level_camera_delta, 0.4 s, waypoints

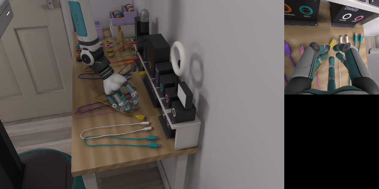R -60 627 765, 55 80 -25, -62 19 -76, 27, tips 0 -21 147, 20 -7 146, 12 17 147, -13 17 147, -20 -7 147. Base. Camera 682, -1 60 80, 100 2 0

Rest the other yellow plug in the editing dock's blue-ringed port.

R531535484500497501501t500501499i500500500m499499500r501499500l501500500 B500500500
